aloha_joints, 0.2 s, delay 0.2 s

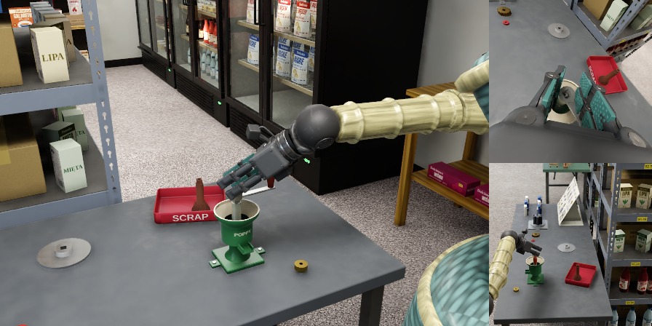R joints 112 51 85 126 -108 -55 -131, 702 -47 196, 62 45 -64, 60 -80 1, 28. Torso joints 440. Camera -78 490 664, 74 -54 -41, -59 -80 -1
[1.950, 0.897, 1.490, 2.207, -1.886, -0.952, -2.281, 0.25, 0.440]

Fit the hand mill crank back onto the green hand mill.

[1.952, 0.899, 1.485, 2.209, -1.881, -0.955, -2.289, 0.00, 0.441]
